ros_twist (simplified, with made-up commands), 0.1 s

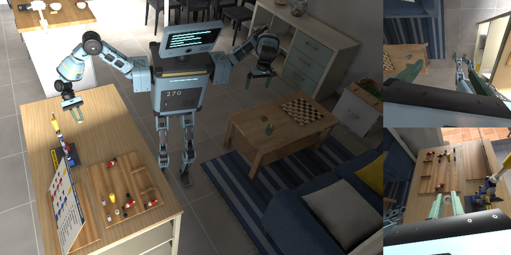R 200 -615 292, 67 29 -68, 40 -92 0, 20. L 334 367 514, 0 0 -100, 0 -100 0, 110. Base. Camera 1423 -359 1403, -67 23 -71, 25 97 8

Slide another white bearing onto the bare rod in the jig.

right_twist: {linear: {x: -0.148, y: -0.166, z: 0.168}, angular: {x: -0.03, y: -0.04, z: -0.46}}
right_gripper: {position: 0.000}
left_twist: {linear: {x: 0.000, y: 0.000, z: 0.000}, angular: {x: 0.00, y: 0.00, z: 0.00}}
left_gripper: {position: 0.110}
cmd_vel: {linear: {x: 0.000, y: 0.000}, angular: {z: 0.00}}
